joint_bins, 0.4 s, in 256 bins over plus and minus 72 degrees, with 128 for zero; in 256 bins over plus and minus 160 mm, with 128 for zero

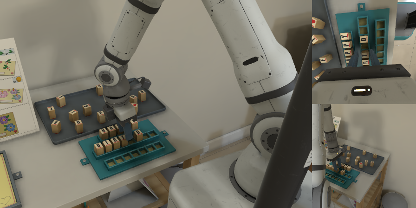R joints -36 30 124 -16 32 135, 406 216 61, 1 -17 -99, -100 -9 0, 34. Torso joints 482. Base. Camera -284 480 670, 73 -38 -57, -43 -90 5

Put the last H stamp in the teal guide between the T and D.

148 130 116 139 131 83 78 128 128 128 128
